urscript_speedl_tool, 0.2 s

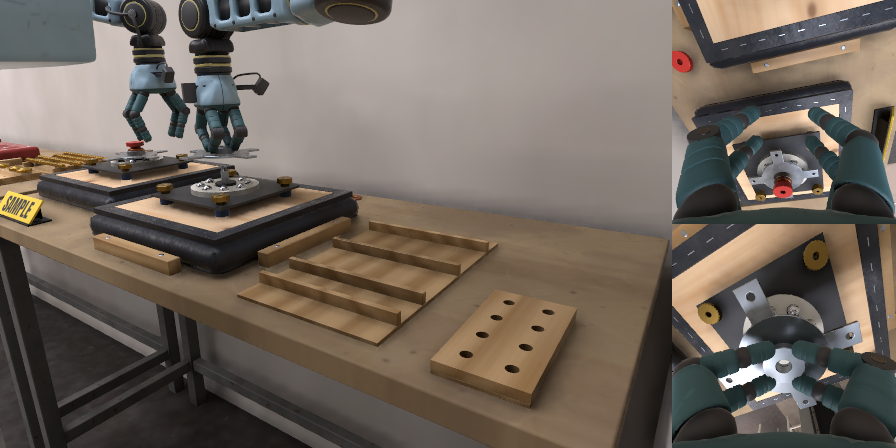R -197 129 820, 1 100 -1, 47 -1 -88, 13, tips 19 -15 107, 19 14 107, -19 15 107, -19 -16 108. L -366 105 1005, 0 100 0, -75 0 -66, 49, tips 18 33 131, 19 -33 131, -19 -33 131, -19 33 131. Base. Camera 255, -1 30 95, 100 3 0

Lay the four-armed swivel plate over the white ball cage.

speedl(in_tool([-0.002, 0.001, 0.034, 0.00, 0.01, -0.02]), a=5) # right
rq_move(255) # right
set_thumb([0.000, 0.000, 0.000]) # right
set_index([0.000, 0.000, 0.000]) # right
set_middle([0.000, 0.000, 0.000]) # right
set_ring([0.000, 0.000, 0.000]) # right
speedl(in_tool([0.000, 0.000, 0.000, 0.00, 0.00, 0.00]), a=5) # left
rq_move(143) # left
set_thumb([0.000, 0.000, 0.000]) # left
set_index([0.000, 0.000, 0.000]) # left
set_middle([0.000, 0.000, 0.000]) # left
set_ring([0.000, 0.000, 0.000]) # left
set_base([0.000, 0.000, 0.00])
